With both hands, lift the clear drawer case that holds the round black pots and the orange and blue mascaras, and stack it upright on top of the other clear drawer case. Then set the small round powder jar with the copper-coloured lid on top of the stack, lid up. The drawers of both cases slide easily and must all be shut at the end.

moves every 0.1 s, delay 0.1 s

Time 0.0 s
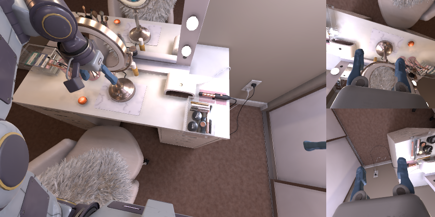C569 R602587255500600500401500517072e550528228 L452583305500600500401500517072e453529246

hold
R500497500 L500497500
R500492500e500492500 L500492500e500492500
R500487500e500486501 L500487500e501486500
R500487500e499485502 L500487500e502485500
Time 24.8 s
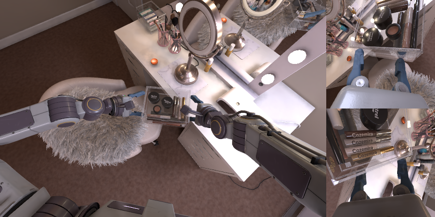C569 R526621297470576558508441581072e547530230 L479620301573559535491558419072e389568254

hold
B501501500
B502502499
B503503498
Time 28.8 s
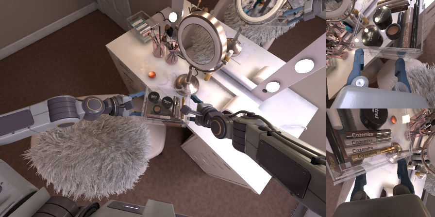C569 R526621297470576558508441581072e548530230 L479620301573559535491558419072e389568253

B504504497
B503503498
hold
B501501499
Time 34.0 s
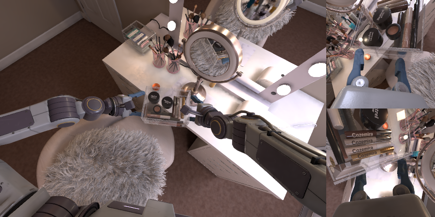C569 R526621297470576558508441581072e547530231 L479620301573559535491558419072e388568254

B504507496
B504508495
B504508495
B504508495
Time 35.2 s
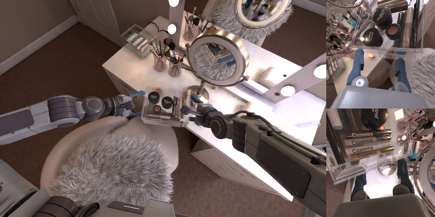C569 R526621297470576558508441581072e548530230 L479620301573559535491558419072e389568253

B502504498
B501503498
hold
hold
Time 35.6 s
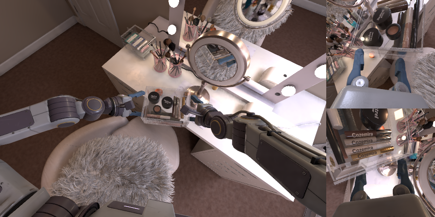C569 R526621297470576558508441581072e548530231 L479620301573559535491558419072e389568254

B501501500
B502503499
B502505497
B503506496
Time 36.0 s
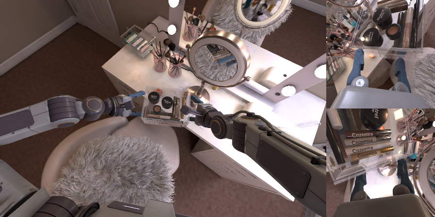C569 R526621297470576558508441581072e548530230 L479620301573559535491558419072e389568254

B503506496
B504507496
B504508496
B505509495
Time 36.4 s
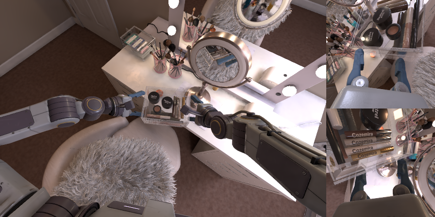C569 R526621297470576558508441581072e548530230 L479620301573559535491558419072e389568253

B505509495
B504509494
B504509495
B504509495
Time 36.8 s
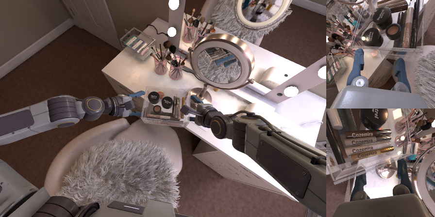C569 R526621297470576558508441581072e548530230 L479620301573559535491558419072e389568253

B504509495
B504508495
B504506496
B503505497
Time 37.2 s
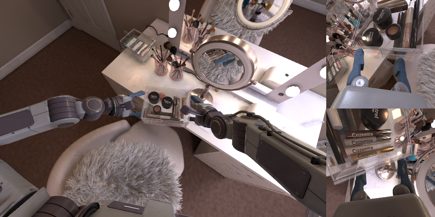C569 R526621297470576558508441581072e548530230 L479620301573559535491558419072e389568253

B502504498
B501503499
hold
hold
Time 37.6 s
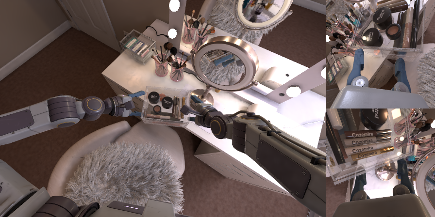C569 R526621297470576558508441581072e547530231 L479620301573559535491558419072e389568254

B501501499
B502503498
B502505497
B502506497
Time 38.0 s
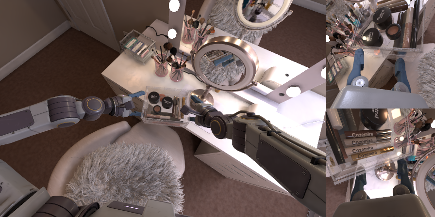C569 R526621297470576558508441581072e548530230 L479620301573559535491558419072e389568254

B503507496
B504507496
B505508495
B505509495
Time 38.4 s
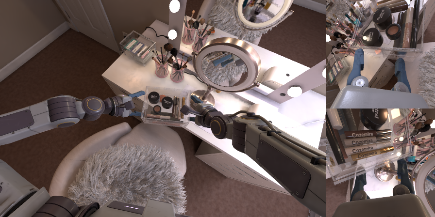C569 R526621297470576558508441581072e548530230 L479620301573559535491558419072e389568253

B504509495
B504509495
B504509494
B505509494
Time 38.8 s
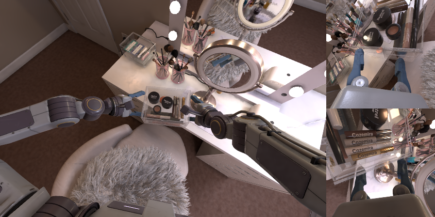C569 R526621297470576558508441581072e548529230 L479620301573559535491558419072e389568253

B504508495
B504507496
B503506497
B503505497
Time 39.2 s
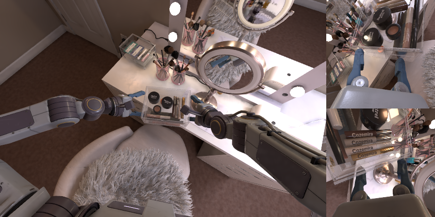C569 R526621297470576558508441581072e548530230 L479620301573559535491558419072e389568253

B502504498
B501503499
hold
B500501499
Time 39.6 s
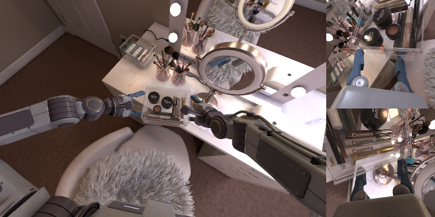C569 R526621297470576558508441581072e548530231 L479620301573559535491558419072e389568254

B501502499
B502503498
B502504497
B503506496
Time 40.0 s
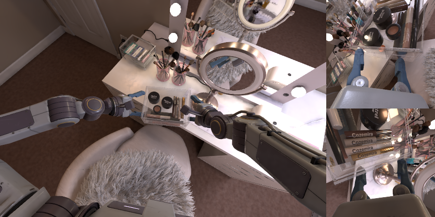C569 R526621297470576558508441581072e547530230 L479620301573559535491558419072e389568254

B503507496
B504508496
B504508496
B505509495
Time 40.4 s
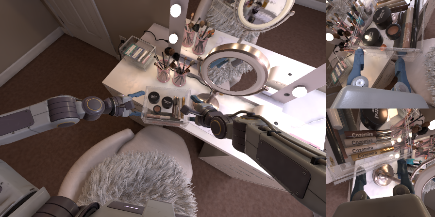C569 R526621297470576558508441581072e548530230 L479620301573559535491558419072e389568253

B505509494
B505509494
B504509495
B504509495
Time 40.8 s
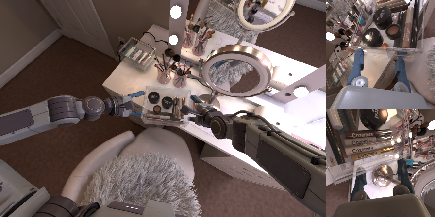C569 R526621297470576558508441581072e548530230 L479620301573559535491558419072e389568253

B504508496
B504507496
B503506496
B502505497
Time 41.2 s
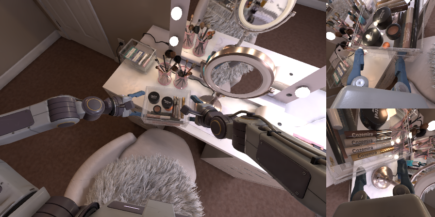C569 R526621297470576558508441581072e548530230 L479620301573559535491558419072e389568253

B502504498
B501503499
hold
B501501499
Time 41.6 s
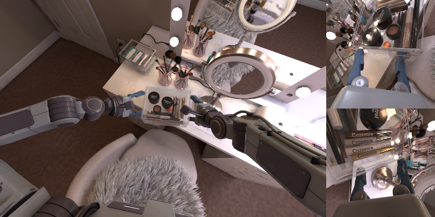C569 R526621297470576558508441581072e548530230 L479620301573559535491558419072e389568254

B501502498
B502504497
B503506497
B504507496
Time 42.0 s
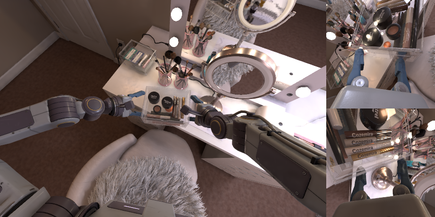C569 R526621297470576558508441581072e548530230 L479620301573559535491558419072e389568254

B504508496
B504509495
B504509495
B504508495
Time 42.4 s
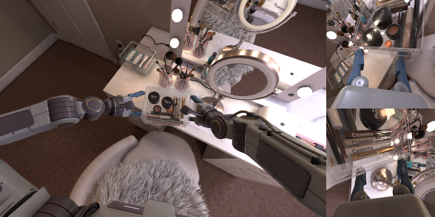C569 R526621297470576558508441581072e547530231 L479620301573559535491558419072e389568254

B504508495
B504507496
B503506497
B502504498
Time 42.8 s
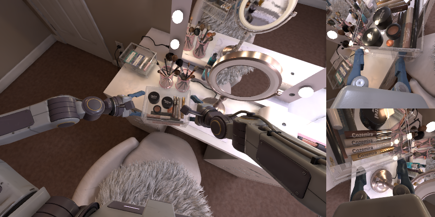C569 R526621297470576558508441581072e548530230 L479620301573559535491558419072e389568253

hold
B500501499
B500501499
B501503498
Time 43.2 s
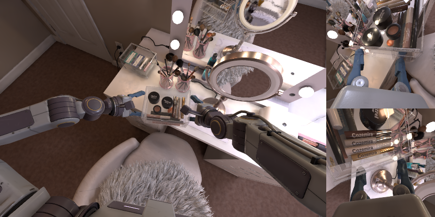C569 R526621297470576558508441581072e547530231 L479620301573559535491558419072e388568254

B501504498
B501506497
B501507496
B501508495
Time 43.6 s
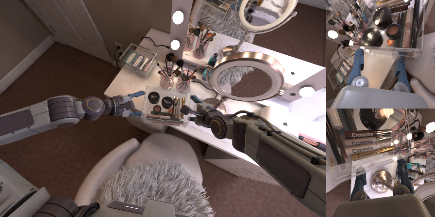C569 R526621297470576558508441581072e548530231 L479620301573559535491558419072e389568254

B501509495
B501510495
B501510495
B502510495
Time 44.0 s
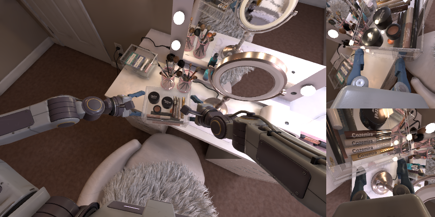C569 R526621297470576558508441581072e548530231 L479620301573559535491558419072e389568253

B502510495
B501510495
B501509495
B501508495
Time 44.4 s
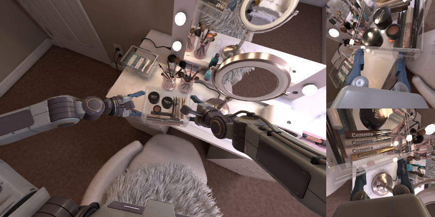C569 R526621297470576558508441581072e548530231 L479620301573559535491558419072e389568253

B501507496
B501506497
B501504498
B500503498
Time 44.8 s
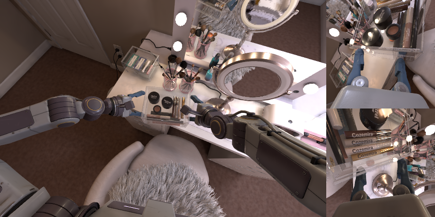C569 R526621297470576558508441581072e548530231 L479620301573559535491558419072e389568254

hold
hold
B501502499
B501504498
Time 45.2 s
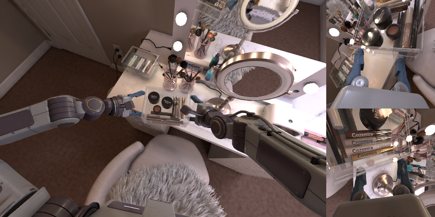C569 R526621297470576558508441581072e547530231 L479620301573559535491558419072e389568254

B501505497
B501506497
B501508496
B501509495
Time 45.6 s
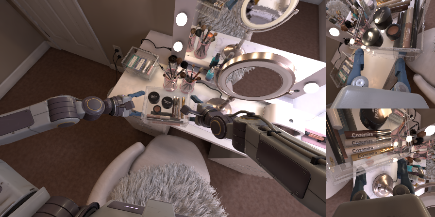C569 R526621297470576558508441581072e547530231 L479620301573559535491558419072e388568254

B501510495
B501510495
B502510495
B502510494
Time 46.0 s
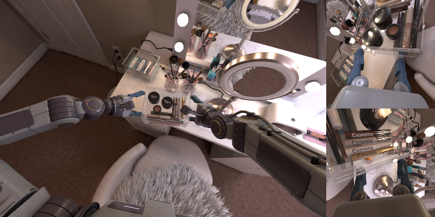C569 R526621297470576558508441581072e548530231 L479620301573559535491558419072e389568253

B501510494
B501509495
B501508496
B501507496
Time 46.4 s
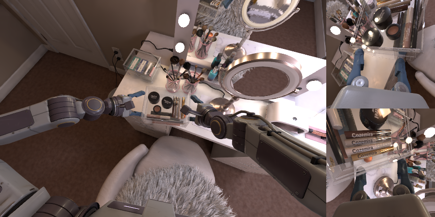C569 R526621297470576558508441581072e548529231 L479620301573559535491558419072e389568254

B501507496
B501505497
B501503498
B500502499
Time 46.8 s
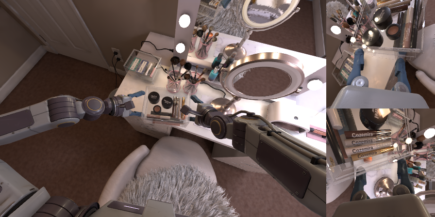C569 R526621297470576558508441581072e548530231 L479620301573559535491558419072e389568254

hold
B500501500
B501503499
B501505497
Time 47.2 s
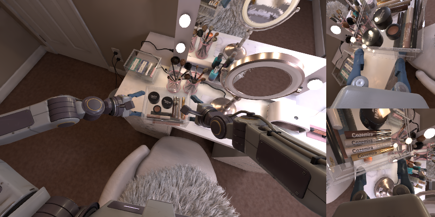C569 R526621297470576558508441581072e548530231 L479620301573559535491558419072e389568254

B501506496
B501507496
B501508496
B501509495
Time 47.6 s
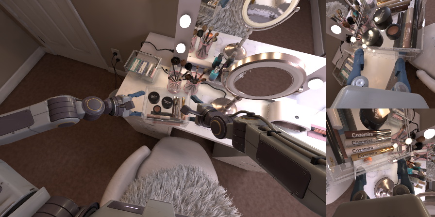C569 R526621297470576558508441581072e548530231 L479620301573559535491558419072e389568254

B501510495
B501510495
B502510495
B502510494
